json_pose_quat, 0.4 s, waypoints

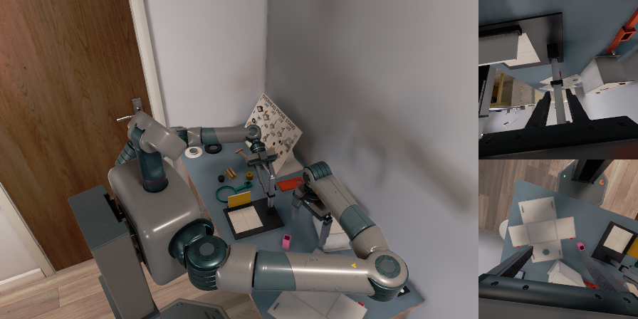R 489 -185 272, 0 0 -100, 0 100 0, 128. L 569 126 159, -22 -82 -53, 97 -26 0, 39. Base. Camera -147 -739 1317, 41 63 -66, 83 -56 -2
{"right": {"position": [0.489, -0.185, 0.272], "rotation": [0.001, 0.000, -1.000, 0.001], "gripper": 0.128}, "left": {"position": [0.569, 0.126, 0.159], "rotation": [0.293, 0.694, 0.533, -0.385], "gripper": 0.039}, "base": [0.000, 0.000, 0.000]}

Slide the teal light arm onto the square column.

{"left": {"position": [0.579, 0.163, 0.186], "rotation": [0.289, 0.703, 0.527, -0.380]}}
